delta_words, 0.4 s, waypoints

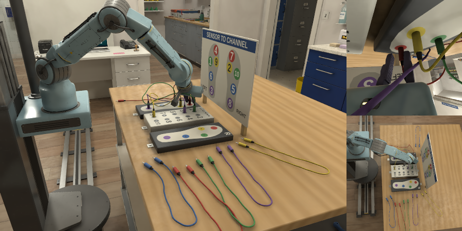R 68 430 1141, 20 85 49, -93 0 38, 23. Base. Camera 480, 0 41 91, 100 0 0

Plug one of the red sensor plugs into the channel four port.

R left 15 up 130 away 3 tipnear 2 cw 2 tipleft 1 B500500500
